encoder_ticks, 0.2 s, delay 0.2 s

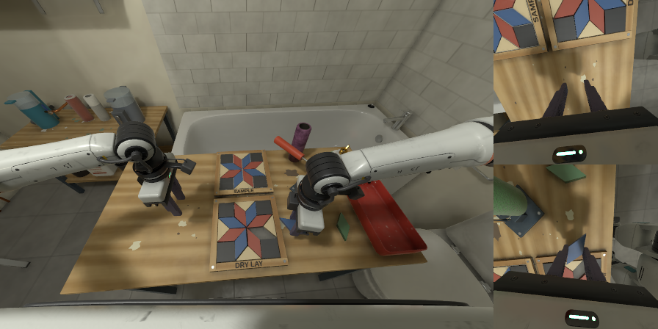R joints 96 39 -117 127 -101 69 9, 327 -144 67, 0 0 -100, -98 17 0, 36. L joints 73 53 -85 120 -103 88 -19, 380 210 93, 0 1 -100, -100 -6 0, 42. Torso joints 378. Base. Head 0 50. Camera 147 0 563, 64 0 -77, 0 -100 0
3139,2487,713,3493,897,2829,2155,36,2884,2650,1083,3414,878,3054,1828,42,378,0,0,2048,2047,2617

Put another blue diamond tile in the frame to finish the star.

3098,2297,740,3406,907,2821,2125,32,2892,2650,1071,3414,879,3046,1829,42,379,0,0,2048,2048,2615
